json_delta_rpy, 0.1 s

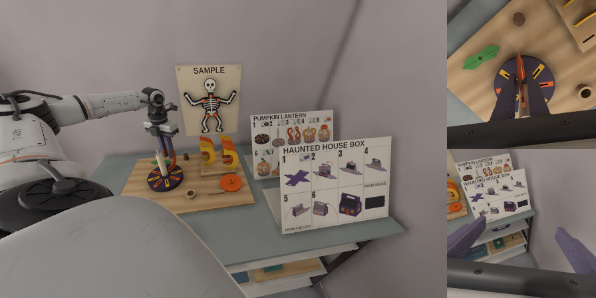R 311 -353 512, 69 45 -57, 48 -87 -12, 128. L 308 627 117, 0 0 -100, 45 -89 0, 18. Base. Head 47 36. Camera 129 65 536, 55 60 -58, 74 -68 0

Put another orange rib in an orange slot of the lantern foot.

{"left": {"position": {"x": 0.5, "y": -0.3, "z": 23.8}, "rotation": {"roll": 0.0, "pitch": 0.0, "yaw": -1.5}}}
